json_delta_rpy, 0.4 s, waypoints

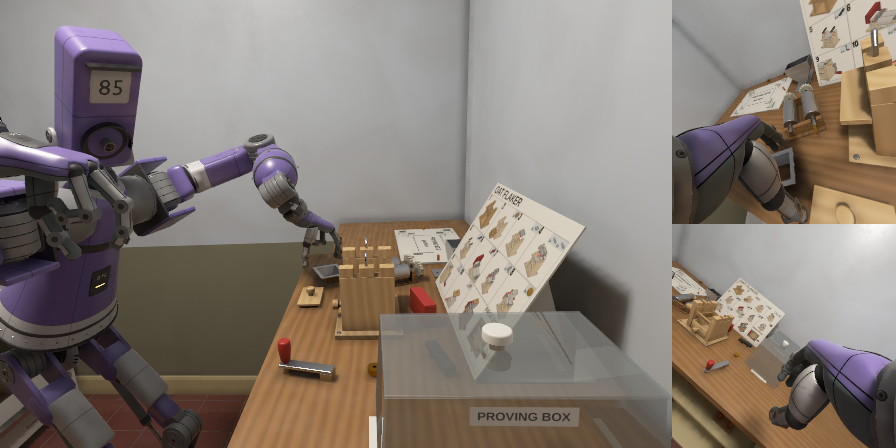R 490 -340 319, 19 9 -98, 89 41 21, 38, tips 15 20 124, 24 73 125, 6 73 125, -10 41 66. L 509 272 86, 0 0 -100, -56 -83 0, 87, tips 15 4 124, 24 -97 125, 6 -98 125, -10 -40 66. Base. Camera 902 -658 437, -34 91 -25, 94 34 -6

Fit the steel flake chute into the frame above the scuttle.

{"right": {"position": {"x": 0.1, "y": 0.1, "z": -0.3}, "rotation": {"roll": -0.1, "pitch": 0.0, "yaw": 0.0}, "thumb": {"thumb_x": -0.4, "thumb_y": 0.1, "thumb_z": 0.0}, "ring": {"ring_x": 0.0, "ring_y": -0.1, "ring_z": -0.6}}, "left": {"position": {"x": -19.0, "y": 79.8, "z": -5.8}, "rotation": {"roll": 0.3, "pitch": 0.1, "yaw": -17.4}, "thumb": {"thumb_x": 0.0, "thumb_y": -0.1, "thumb_z": 0.0}, "index": {"index_x": 0.1, "index_y": -0.6, "index_z": -0.1}, "middle": {"middle_x": 0.0, "middle_y": 0.2, "middle_z": 0.0}, "ring": {"ring_x": 0.3, "ring_y": 0.3, "ring_z": 0.7}}}
